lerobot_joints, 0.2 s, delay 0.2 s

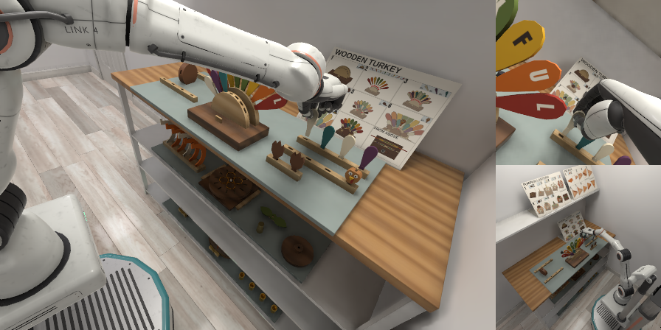R joints 19 23 82 50 39 -83, 823 -118 987, 40 10 -91, 88 22 41, 0, tips 23 72 169, 29 94 178, 5 94 178, -14 57 94, -31 56 85. Torso joints 335. Base. Camera 253 -458 1297, 54 54 -65, 77 -62 12
{"j1.pos": 19.5, "j2.pos": 22.6, "j3.pos": 81.9, "j4.pos": 49.9, "j5.pos": 39.1, "j6.pos": -82.7, "grip.pos": 0, "thumb_x.pos": 23.5, "thumb_y.pos": 72.2, "thumb_z.pos": 169.5, "index_x.pos": 29.1, "index_y.pos": 94.0, "index_z.pos": 178.5, "middle_x.pos": 4.7, "middle_y.pos": 93.8, "middle_z.pos": 177.6, "ring_x.pos": -14.0, "ring_y.pos": 57.2, "ring_z.pos": 94.0, "little_x.pos": -30.6, "little_y.pos": 55.7, "little_z.pos": 85.0, "t1.pos": 334.5, "forward.pos": 0.0, "left.pos": 0.0, "turn_left.pos": 0.0}

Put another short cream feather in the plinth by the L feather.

{"j1.pos": 23.4, "j2.pos": 14.6, "j3.pos": 85.9, "j4.pos": 46.7, "j5.pos": 48.6, "j6.pos": -78.7, "grip.pos": 0, "thumb_x.pos": 24.3, "thumb_y.pos": 78.8, "thumb_z.pos": 166.6, "index_x.pos": 29.0, "index_y.pos": 82.4, "index_z.pos": 175.5, "middle_x.pos": 4.8, "middle_y.pos": 90.9, "middle_z.pos": 176.1, "ring_x.pos": -14.1, "ring_y.pos": 57.3, "ring_z.pos": 94.2, "little_x.pos": -30.4, "little_y.pos": 55.7, "little_z.pos": 85.0, "t1.pos": 334.5, "forward.pos": 0.1, "left.pos": 0.3, "turn_left.pos": 0.0}
